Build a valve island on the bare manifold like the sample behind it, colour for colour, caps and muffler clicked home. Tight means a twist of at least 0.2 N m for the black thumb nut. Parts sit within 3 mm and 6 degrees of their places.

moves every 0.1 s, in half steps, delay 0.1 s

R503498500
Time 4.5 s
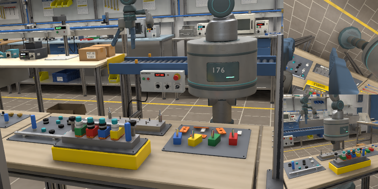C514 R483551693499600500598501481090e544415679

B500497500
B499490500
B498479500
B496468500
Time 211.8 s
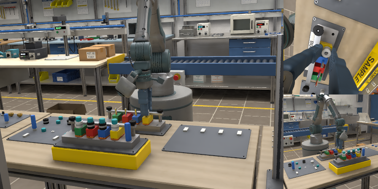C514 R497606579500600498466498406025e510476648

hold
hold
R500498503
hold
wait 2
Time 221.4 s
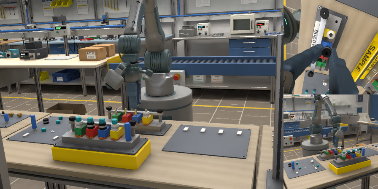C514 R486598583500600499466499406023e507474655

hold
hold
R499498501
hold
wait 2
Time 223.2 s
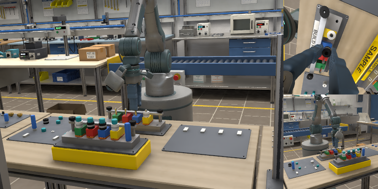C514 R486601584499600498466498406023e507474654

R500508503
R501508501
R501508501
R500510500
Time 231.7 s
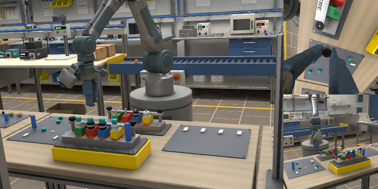C514 R445597598499600500465499406023e493476658

R628482458
R620486461
R603492467
R574504476499500499500
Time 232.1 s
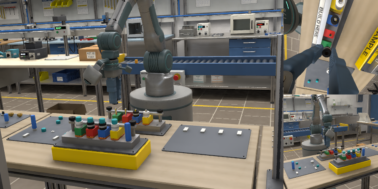C514 R470594590499600499465499406023e503473659

R542520487
R518524495
R504512498
hold
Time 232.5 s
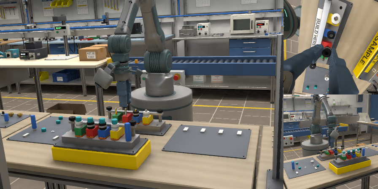C514 R475598587499600499465499406023e504474657

R501498501
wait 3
R500498503
hold
hold
R500498500
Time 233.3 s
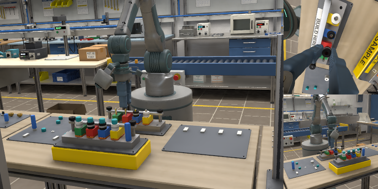C514 R475598588500600499465499406023e504474657

hold
hold
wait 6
R502498504
R503500506
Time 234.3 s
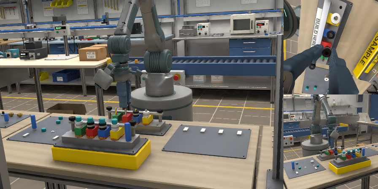C514 R475598588500600499465499406023e504474656

R503502506497500500500
R503506503
R501508501
R501510501
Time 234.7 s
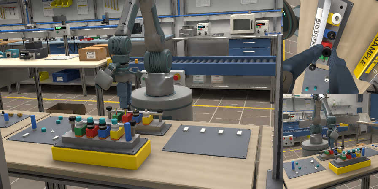C514 R476600588500600498465498406023e504474656

R501510501
R501508501
R501508501
R501508501
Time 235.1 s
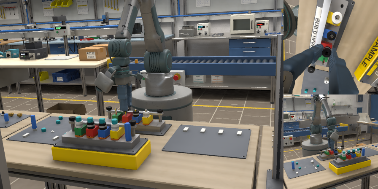C514 R476603588500600498465498406023e503475655

R501510501
R500510503
R500510503
R501508501
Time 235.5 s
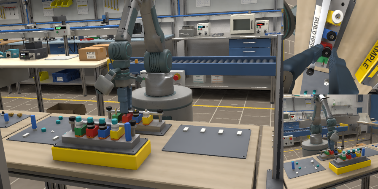C514 R475605588500600498465498406023e502475653

R501508501
R501508501
R500506503
hold
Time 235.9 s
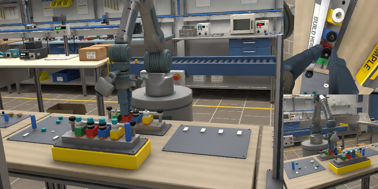C514 R476607588500600498465498406023e502476652

hold
R501498501
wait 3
R501498501500500500510
R501498501500500500508
hold
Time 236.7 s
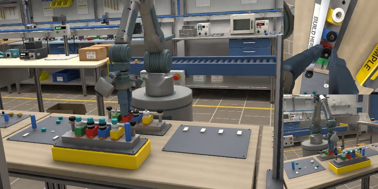C514 R476607588500600498465498406029e502476652

hold
R501490501
R500472500
R492456500
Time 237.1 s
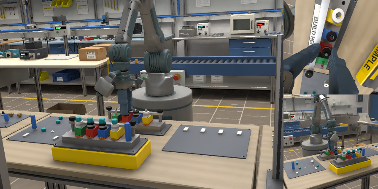C514 R476605588500600498465498406031e502475653

R472454504
R445466507
R414482511
R390494513503500500500
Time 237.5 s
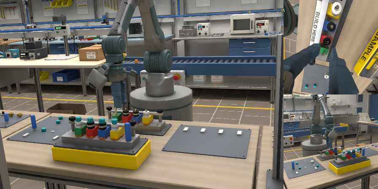C514 R464598589500600498466498406031e499475656

R380498515
R377500515
R379500516501500501500
R385504516
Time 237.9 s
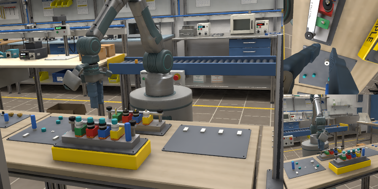C514 R438598592501600499465499406031e487479653

R399518513
R418534512
R444554508
R466560504501500501500
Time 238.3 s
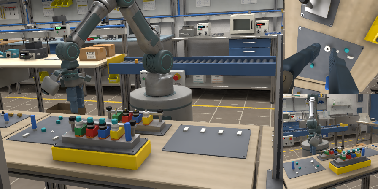C514 R420605594501600500465500406031e475486649

R487552502
R497534503
R501514501
hold
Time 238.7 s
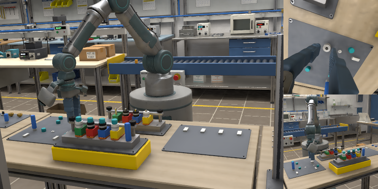C514 R418614594501600500465500406031e471490645

hold
hold
hold
R503496503
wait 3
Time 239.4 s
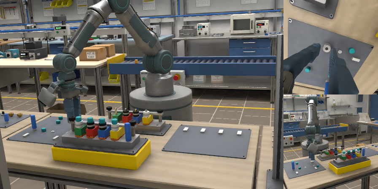C514 R418614594500600500465500406031e471490646

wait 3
R503516500
R503532500
R504536501
R503526503
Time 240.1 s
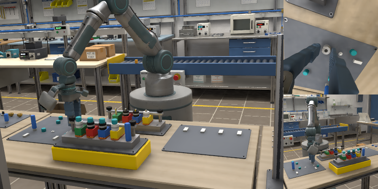C514 R418619594500600500465500406031e469492643

R503514503
hold
hold
hold
R501496501499500501485
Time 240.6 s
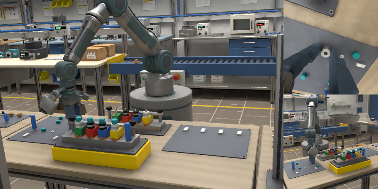C514 R418621594500600500465500406031e469493643

hold
hold
hold
hold
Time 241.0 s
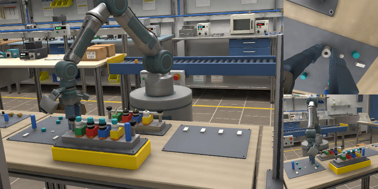C514 R418621594500600500465500406025e469493643

hold
R504484501
R506460503
R520436502
R544422500
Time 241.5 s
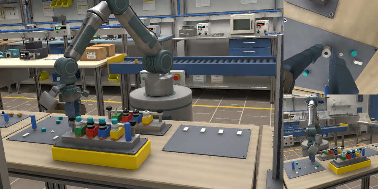C514 R419614594500600500465499406025e472489646

R573424497
R602440496
R620458494
R627466495
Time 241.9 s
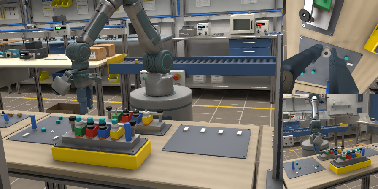C514 R439602593499600499465499406025e487479652

R622470495499500499500
R606472497
R581484498
R552502499
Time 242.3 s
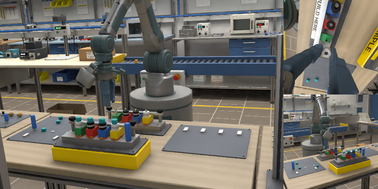C514 R461597592499600499465498406025e499474658

R525510499
R510506501
hold
hold
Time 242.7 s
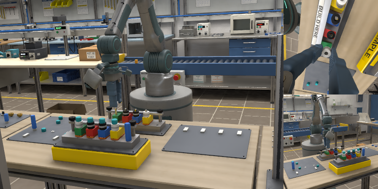C514 R465598592500600499465499406025e500474658

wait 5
R503500500
R503502500497498500500
R501506501
R502508504
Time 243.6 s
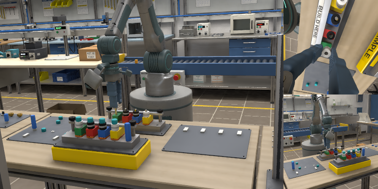C514 R465599591500600498466498406025e500474657

R501510501
R501508501
R501508501
R501508501
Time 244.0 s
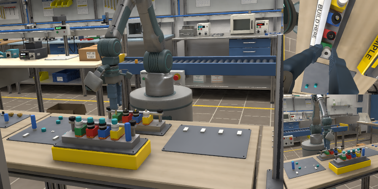C514 R465602592500600498466498406025e499475656

R501510501
R501510501
R503510503
R503510503
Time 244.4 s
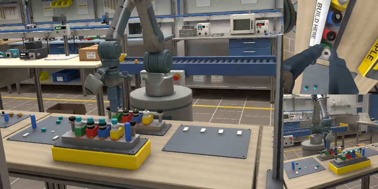C514 R465604592500600498466498406025e498475655

R501508501
R501508501
R501508501
R501506501
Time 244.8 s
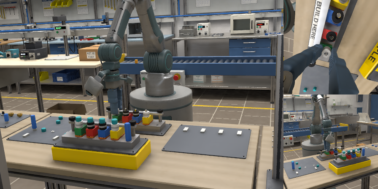C514 R465607592500600498466498406025e498476653

R501502501
hold
hold
R501500501500500500510
R501500501500500500506
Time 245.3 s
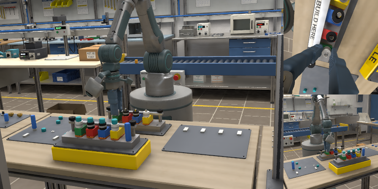C514 R465607592500600498466498406025e497476653

hold
hold
R500484500
R500462500
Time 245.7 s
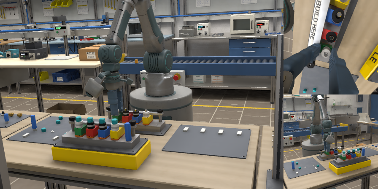C514 R465607591500600498466498406031e498476653

R487450505
R465456514
R433472525497502500500
R402486535494500503500
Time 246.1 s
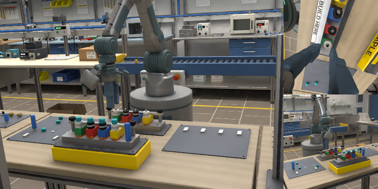C514 R457598594500600497466497406031e497474658

R384494543493500505500
R380498545493500505500
R379498546493500505500
R379500546493500505500
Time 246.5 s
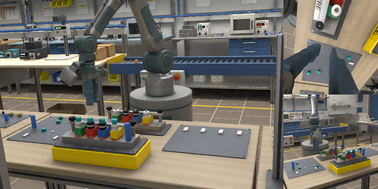C514 R432598603498600492466491406031e488476661

R380500547493500505500
R382500546493500505500
R391508541493502505500
R405526535495500506500
